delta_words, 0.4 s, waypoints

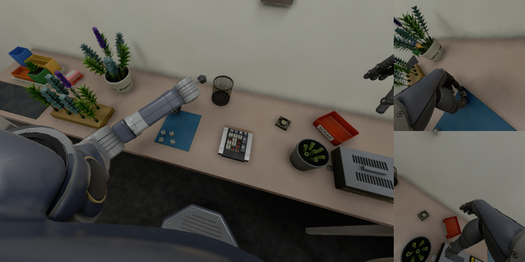R 443 304 300, 0 100 0, 30 0 95, 96, tips 15 -12 123, 21 106 124, 4 106 125, -13 107 122, -28 104 102. L -102 589 466, 0 100 0, 73 0 -69, 10, tips 15 -29 125, 15 -65 126, 6 -44 74, -10 -40 66, -21 -39 59. Base. Head 17 59. Camera 1468, 0 86 52, 100 0 0

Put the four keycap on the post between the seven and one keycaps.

R near 1 tipaway 0 L right 0 cw 1 close 9t500494500i501508500m500501499r500500500l500500500 B500499500 E500500
